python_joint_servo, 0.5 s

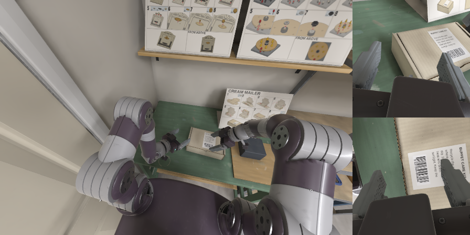R joints 8 -4 52 94 -134 -50 51, 392 -109 148, 5 55 -83, 100 -6 3, 82. L joints -1 0 61 127 -32 -79 -4, 392 68 151, 79 -53 -31, -56 -83 1, 83. Torso joints 714. Base. Camera 17 18 738, 65 15 -75, 23 -97 0
right.servo_j([0.133, -0.073, 0.906, 1.647, -2.334, -0.870, 0.885])
right.gripper.move(0.082)
left.servo_j([-0.013, 0.006, 1.059, 2.209, -0.562, -1.371, -0.067])
left.gripper.move(0.083)
torso.move(0.714)
base.move(0.000, 0.000, 0.000)

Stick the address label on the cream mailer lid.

right.servo_j([0.226, -0.172, 0.817, 1.718, -2.434, -1.000, 0.930])
right.gripper.move(0.094)
left.servo_j([0.048, -0.050, 1.026, 2.276, -0.627, -1.355, -0.054])
left.gripper.move(0.094)
